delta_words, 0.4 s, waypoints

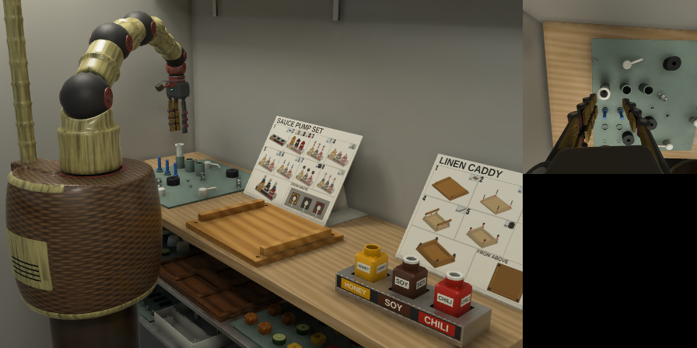R -322 484 2354, 2 100 0, 68 -1 -73, 52. Base. Camera 664, 0 28 96, 100 0 0

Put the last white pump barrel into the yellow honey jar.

R left 10 down 30 away 19 tipaway 0 B500500500
